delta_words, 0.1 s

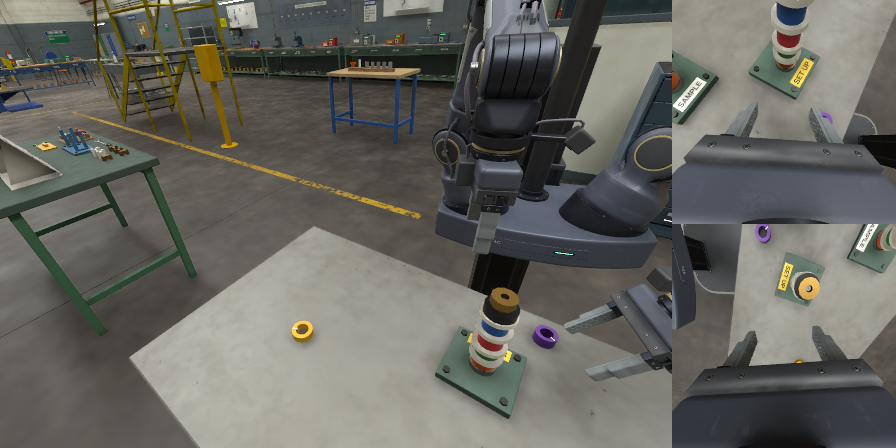R 203 277 391, 0 100 0, -25 0 -97, 80. L 375 463 300, -65 74 14, 21 0 98, 74. Base. Camera 561, -4 55 84, 100 6 0

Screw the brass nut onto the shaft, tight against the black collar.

done
